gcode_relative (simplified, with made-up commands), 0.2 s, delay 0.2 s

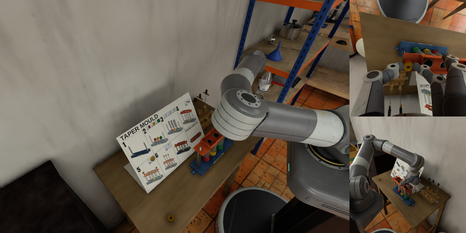R 395 -156 186, 5 15 -99, 25 95 15, 19, tips 0 -21 175, 30 95 176, 0 21 178, -30 99 175. Base. Camera 380 552 822, 30 -65 -69, -91 -41 -1

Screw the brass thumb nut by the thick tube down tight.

G91 G1 X0.0 Y0.0 Z1.9 A-0.1 B-0.5 C8.7 S24.8
M100 (thumb) 0.0 -5.3 0.9
M100 (middle) 0.0 6.3 1.5
